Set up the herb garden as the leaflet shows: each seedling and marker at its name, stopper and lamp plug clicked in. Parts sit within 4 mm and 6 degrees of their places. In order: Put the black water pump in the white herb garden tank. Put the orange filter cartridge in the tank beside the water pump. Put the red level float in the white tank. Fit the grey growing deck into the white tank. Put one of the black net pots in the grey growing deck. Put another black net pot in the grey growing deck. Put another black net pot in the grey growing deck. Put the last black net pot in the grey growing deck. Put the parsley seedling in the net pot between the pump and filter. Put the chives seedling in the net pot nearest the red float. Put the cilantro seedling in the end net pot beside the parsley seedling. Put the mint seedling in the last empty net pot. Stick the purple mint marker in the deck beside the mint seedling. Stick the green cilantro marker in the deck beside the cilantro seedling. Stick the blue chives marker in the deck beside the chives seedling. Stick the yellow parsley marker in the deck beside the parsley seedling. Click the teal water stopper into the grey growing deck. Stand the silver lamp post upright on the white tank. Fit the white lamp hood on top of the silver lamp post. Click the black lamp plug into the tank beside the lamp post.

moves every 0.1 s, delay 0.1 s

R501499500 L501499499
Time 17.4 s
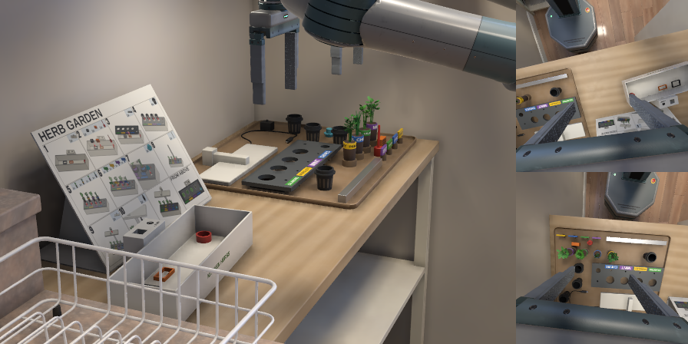C520 R554611765500600500452500412128e637555785 L506601657500600500452500412128e532546576

R502499500501504500500 L498497491
R502500501502511500500 L493494477
R503500502504520500500 L487490460
R504500504505528500500 L482488446
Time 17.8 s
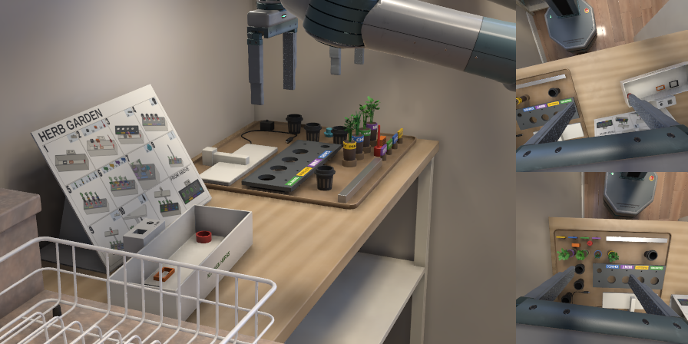C520 R555612766501600501446501416128e637555785 L505600653500600500452500412128e532546574

R505500505506533500500 L479486438e509502459
R505501505506535500500 L478486435e511501459
R505501505507536500500 L480487440
R506502506507536500500 L483489449
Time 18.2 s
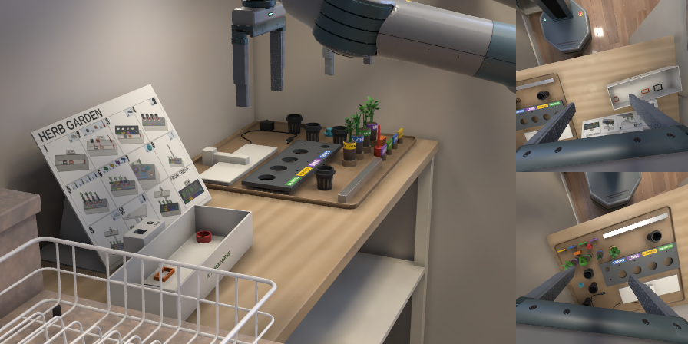C520 R556612767502600507419506441128e636554785 L498596633500600501452501412128e535547560

R506501506507536500500 L488492464
R506501506507536500500 L494495480
R506501506506536500500
R506501506506536500500 L501498499
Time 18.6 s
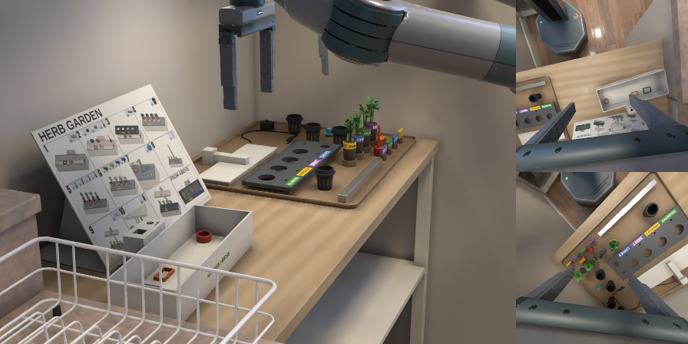C520 R557613769507599514403510480128e635553784 L493594622500600501452501412128e538548552

R507501506507536501500
R507501505507536501500e490496493
R507501505507536500500e492488491
R507501504507536500500e490485489
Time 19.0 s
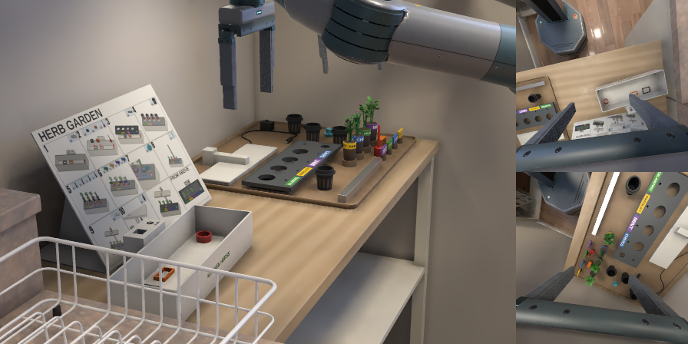C520 R559613771513598517403509522128e633552782 L493594622500600500452500412128e538548552

R507501504507536500500e489488489
R507501504507536500500
R506501505506536500500
R506501504506536500500e491498492
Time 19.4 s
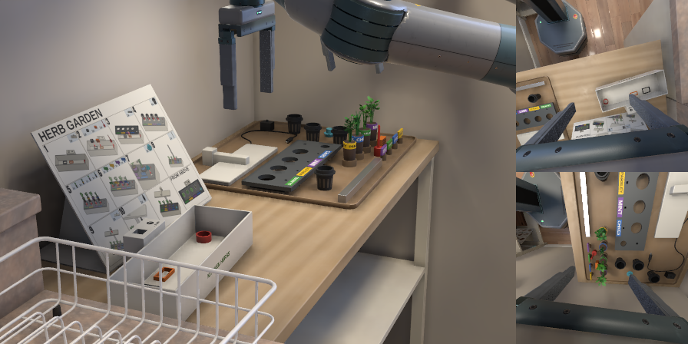C520 R560614772520596518417507556128e631547779 L493594621500600500452500412128e538548552

R506501504506532501500e492493492
R506501503505527501500e493491492
R504500502504519501500
R503499501502510500500
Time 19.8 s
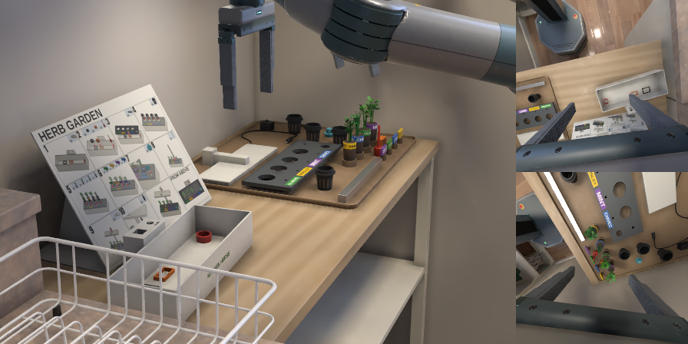C520 R562615774526595515447501585128e629545777 L493594622500600500452500412128e538548552

R502499500
hold
hold
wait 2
R503499500 L503498500
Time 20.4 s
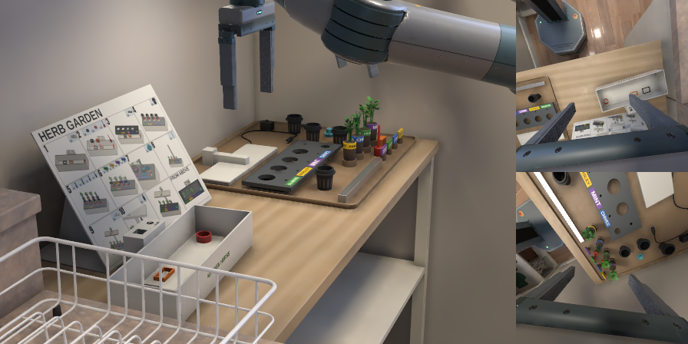C520 R562615774527595515452500587128e628544776 L493594622500600500452500412128e538548552

R503498500
hold
hold
L502498500
hold
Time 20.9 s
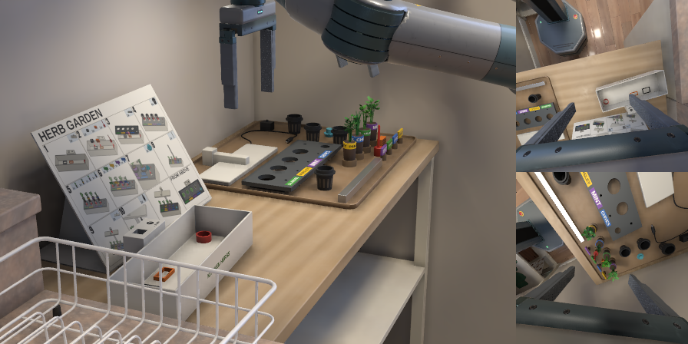C520 R563614774527595515451500587128e629544777 L494594622500600500452500412128e538548552

hold
B502501503
B506504512
R501500500 B512509526
B519514540
B525519552
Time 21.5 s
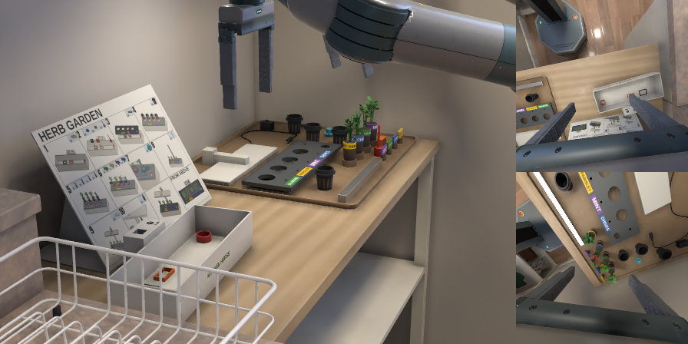C520 R556614770526595516448500586128e621544774 L492593615500600500455500411128e538548547

B530523562
B533526570
B535528575
B535529577
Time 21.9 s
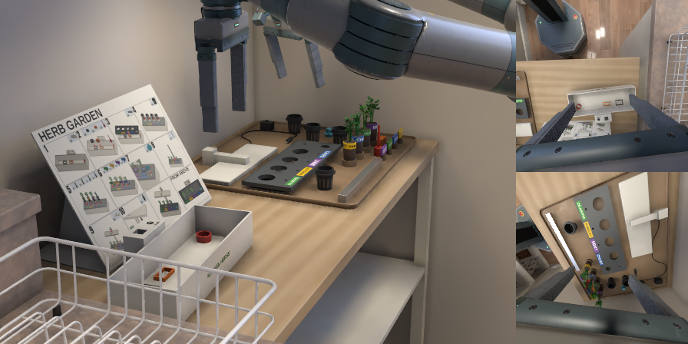C520 R524615748524595519436500577128e583545760 L484594586500600500469500405128e540548521

B535529577
B534527575
B532525569
B528522560
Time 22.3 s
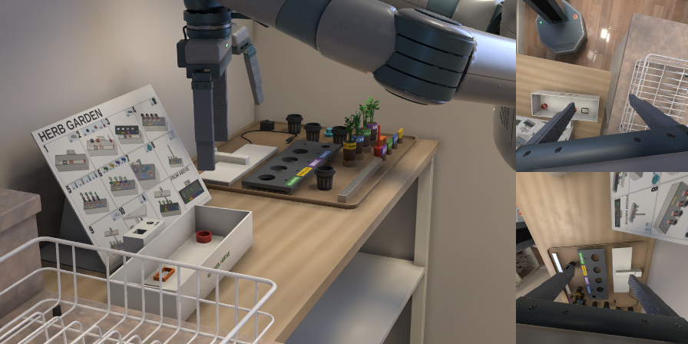C520 R480614701519595525419500559128e540544732 L481594534500600500493500400128e551548489

B523518549
B517513537
B510508523
B504503510
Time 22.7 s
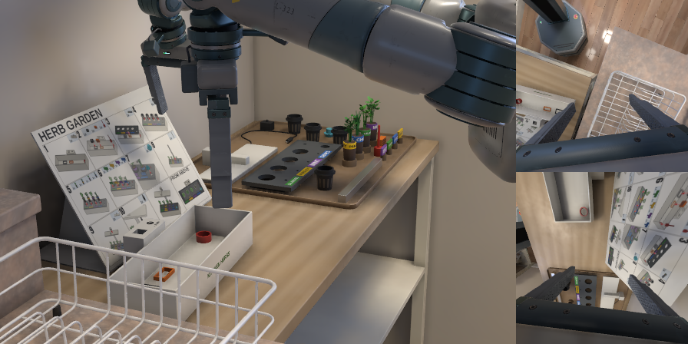C520 R460614668515595528412500547128e514544708 L486594503500600501508501400128e561548469

hold
hold
hold
hold
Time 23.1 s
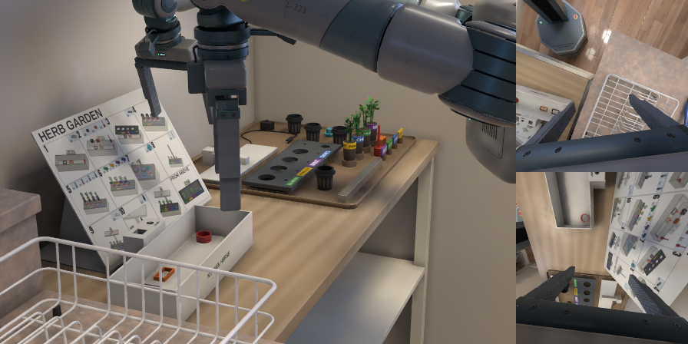C520 R459614666514595528411500545128e512544705 L487593501500600500510500400128e563548467

hold
hold
hold
hold
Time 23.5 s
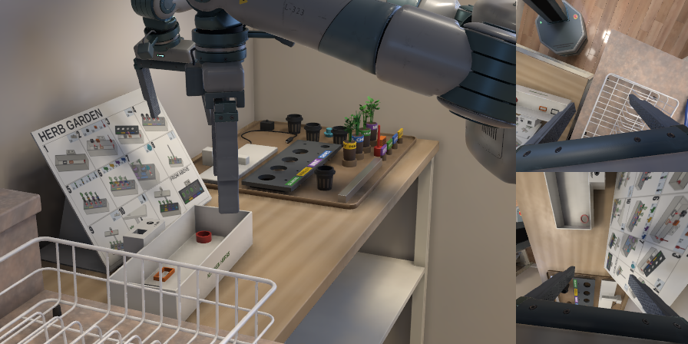C520 R458615665514595528411500545128e512544705 L487594500500600500510500400128e563548467

hold
hold
hold
R501502501 L501502501
R502508501e498511497 L501508501e497509502
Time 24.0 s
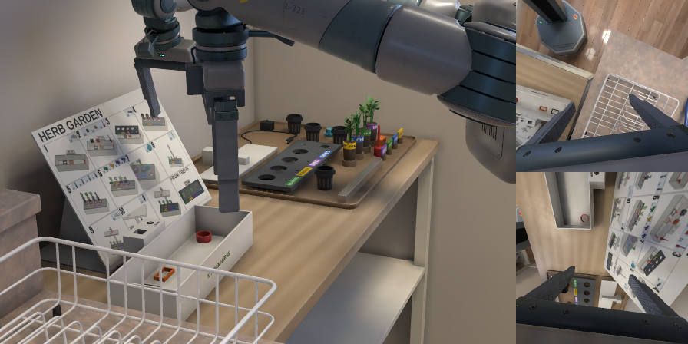C520 R459614665514595528411500545128e512544705 L487593500500600500510500400128e563548468

R502515501e498518497 L502514501e497516502
R501517501e499521497 L502517501e497520502
R501512501e498516496 L501512501
hold
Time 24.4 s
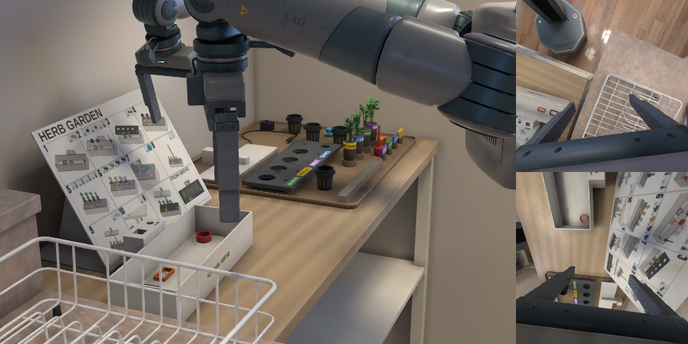C520 R459619665514595528411500545128e512548705 L487598500500600500510500400128e563552467

hold
hold
R501500501
L501499501
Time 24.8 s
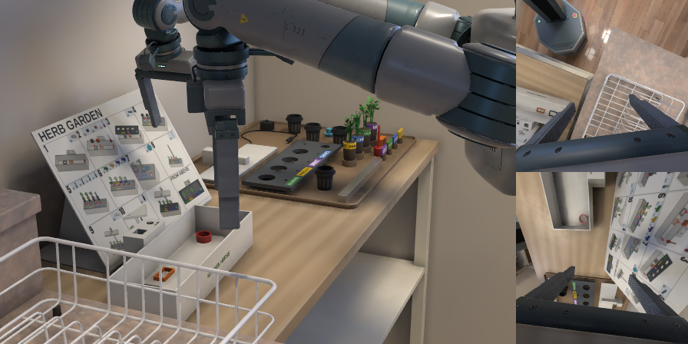C520 R459620665514595528411500545128e512550705 L487599501500600500510500400128e563553467

hold
R503500505500500500460
R510502519500500500460
R519504537500500500460
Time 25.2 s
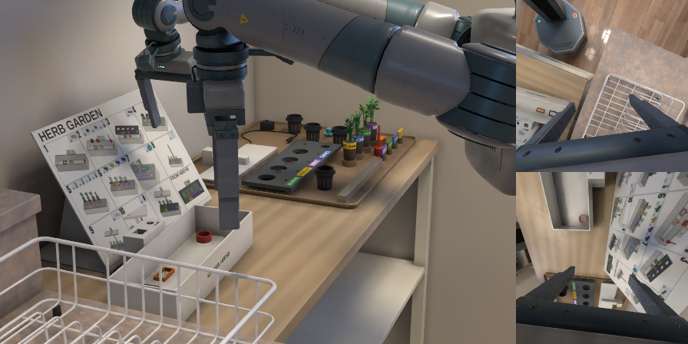C520 R459620665514595528411500545126e512550705 L487599500500600500510500400128e563553467

R528508557500500500460
R534510570499500500461
R538512577
R539512579e541509567
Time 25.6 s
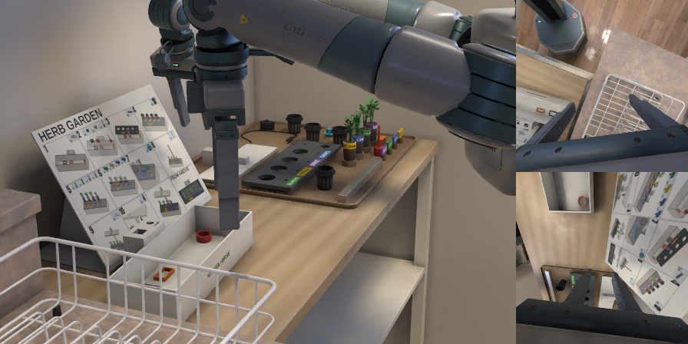C520 R466623681514595528411500545047e518551721 L487599500500600500510500400128e563553467

R538511580e544511563
R536511580e546512558
R534512582e549515555
R533512582
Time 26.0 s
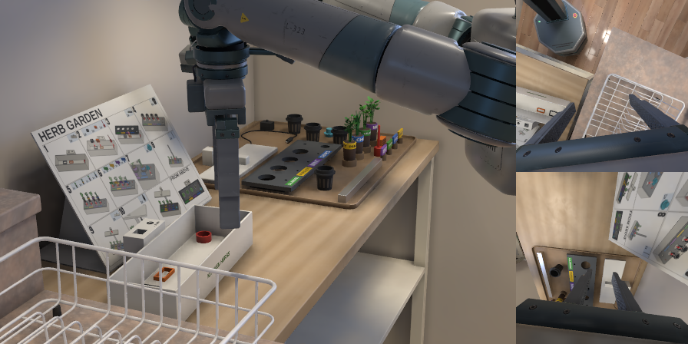C520 R478627707514595527411500545047e534554744 L487599501500600500510500400128e563553467

R531512583
R529512583501500500500
R527512584
R525512585
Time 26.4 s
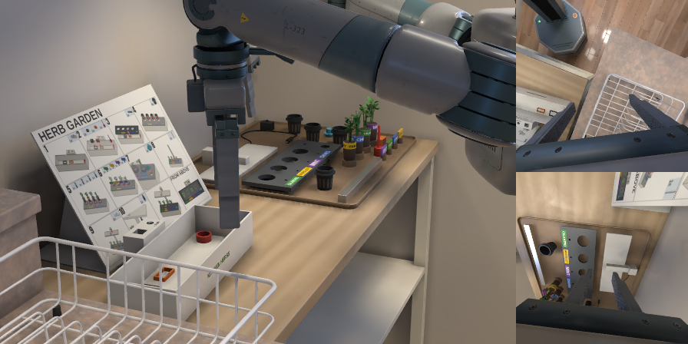C520 R488631734514595527411500545047e551561761 L487599501500600500510500400128e563553468

R523511585e543518525
R521511586e538515520
R519511586
R517512586
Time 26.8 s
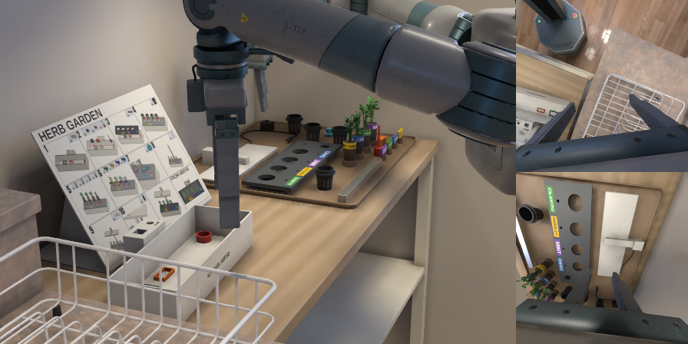C520 R495635762514595527411500545047e567568771 L487599501500600500510500400128e563554468

R515512586
R512511587
R510511587
R508511587
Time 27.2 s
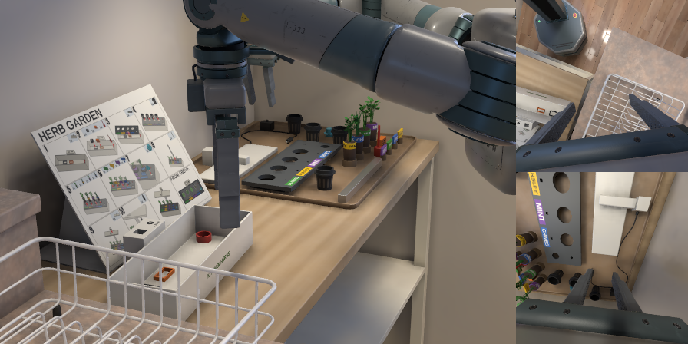C520 R500640791514595526411501545047e576573774 L487599501500600500510500400128e563553468

R507511587
R506514584e474498491
R505519576
R504525564
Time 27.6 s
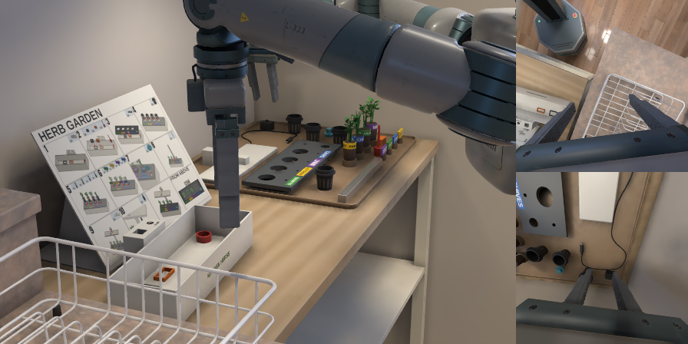C520 R503644820515596526411501545047e574574774 L487599501500600500510500400128e562553468

R502531544
R500532525
R499523510
hold
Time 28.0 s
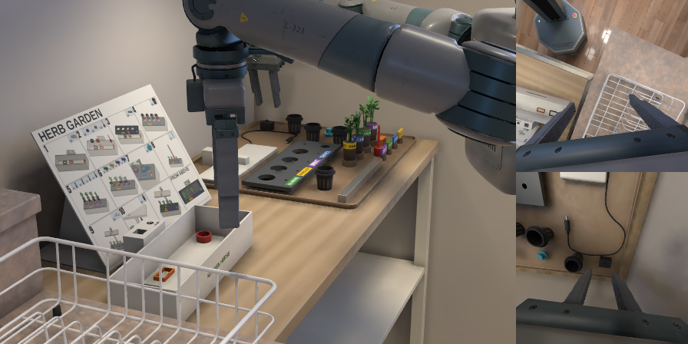C520 R504653837515595526411501545047e563577769 L487599501500600500510500400128e562553468

hold
hold
hold
hold
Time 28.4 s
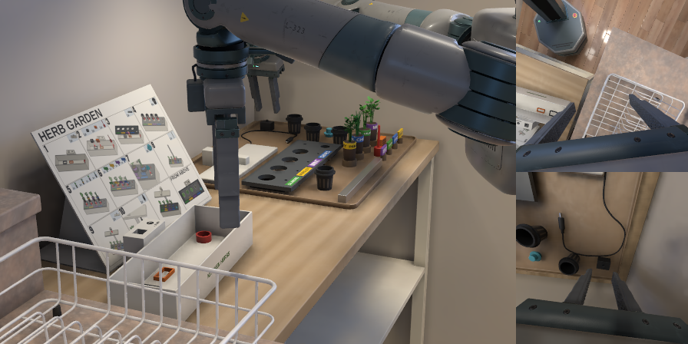C520 R504657838514595527411500545047e562579769 L487599501500600500510500400128e563553468

hold
hold
R500497497
R500497496
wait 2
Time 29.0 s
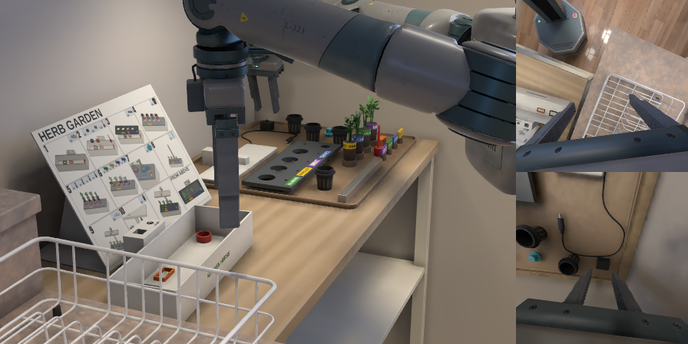C520 R503657838514595528411500545047e562578769 L487599501500600500510500400128e563553468

hold
R502508499500502500500
R502517499500503500500
R501525499
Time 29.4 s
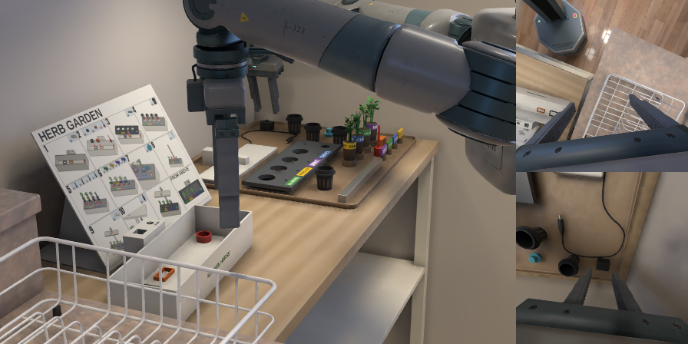C520 R504659838514595527411500546047e562578769 L487599501500600500510500400128e563553468

R500525499
R500521499
R502515499
hold
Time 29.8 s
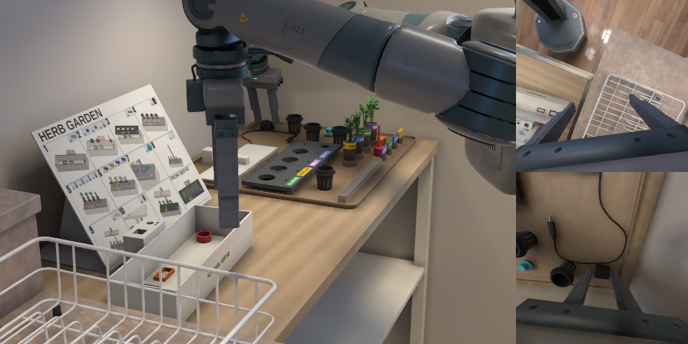C520 R503666838515595527412500547047e558583767 L487599501500600500510500400128e562553468

hold
hold
R501499499500500500482
hold
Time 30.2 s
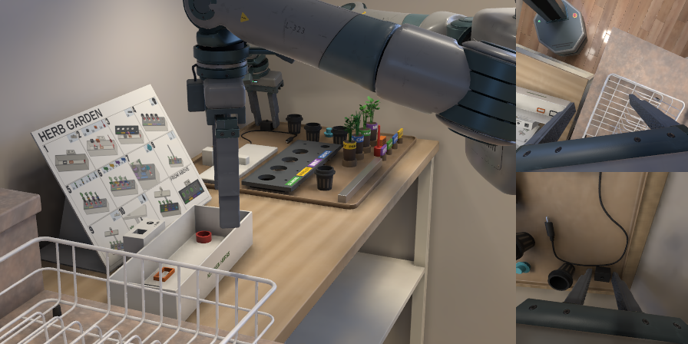C520 R504669838515595527412500547045e558584767 L487599501500600500510500400128e563553468

hold
hold
R501499499501500500494
hold
hold
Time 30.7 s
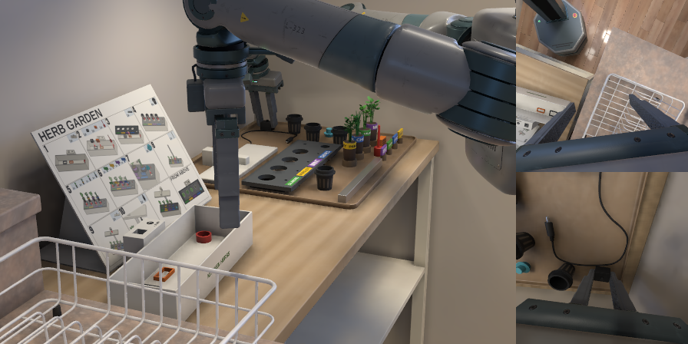C520 R504669838515595527412500547035e558584767 L487599501500600500510500400128e562553468

hold
R500484496
R499470490500498500500
R496460477500496500500
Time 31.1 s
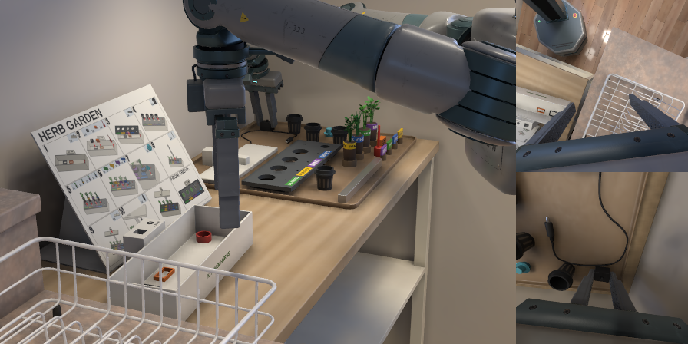C520 R503669838515595528412500547035e558584767 L487599501500600500510500400128e563553468

R494461461500493500500
R489468443500489500500
R486476428499487500500
R483484419499485500500e518491506
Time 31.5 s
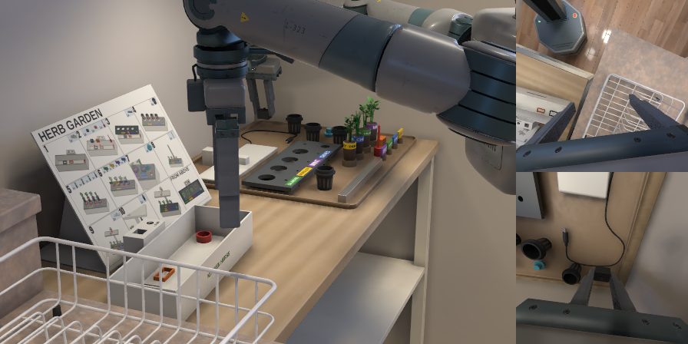C520 R501656827513595529409500541035e569577772 L487599501500600500510500400128e563553468

R482489415499484500500
R482491414499484500500
R483492413499484500500
R483493413499484499500
